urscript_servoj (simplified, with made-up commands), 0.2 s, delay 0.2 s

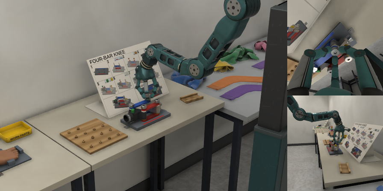R joints 7 25 74 8 -67 165, 559 -50 101, -12 -1 -99, -99 -11 12, 24, tips 0 -20 153, 18 10 153, -18 10 152. Torso joints 832. Base. Camera -677 1552 1052, 56 -71 -42, -79 -62 -1
servoj([0.1233, 0.4354, 1.2938, 0.1401, -1.1682, 2.8847])
rq_move(214)
set_thumb([0.000, -0.020, 0.153])
set_index([0.018, 0.010, 0.153])
set_middle([-0.018, 0.010, 0.152])
set_torso([0.832])
set_base([0.000, 0.000, 0.0000])

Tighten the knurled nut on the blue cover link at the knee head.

servoj([0.1447, 0.4449, 1.2842, 0.2784, -1.2199, 2.6188])
rq_move(201)
set_thumb([0.000, -0.025, 0.153])
set_index([0.021, 0.012, 0.153])
set_middle([-0.021, 0.011, 0.152])
set_base([0.000, 0.000, -0.0003])
